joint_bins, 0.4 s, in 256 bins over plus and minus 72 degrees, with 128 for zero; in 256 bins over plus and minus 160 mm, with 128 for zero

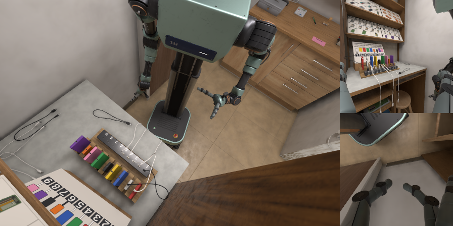R joints -29 1 59 -22 -43 47, 33 -306 649, -17 -26 -95, 87 -49 -2, 63, tips 0 -17 145, 12 104 128, -12 22 146. L joints -54 22 96 147 -76 -60, 164 170 1046, 56 -80 20, -81 -58 -5, 126, tips 0 96 132, 12 -103 128, -12 -103 128. Torso joints 905. Base. Camera 701 38 1848, -44 -3 -90, -32 94 12

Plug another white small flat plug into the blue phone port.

128 127 129 127 127 128 127 128 128 128 128 128 128 128 128 128 129 129 127 129 128 128 255 128 128 128 128 128 128 128 128 128 128 139 153 130
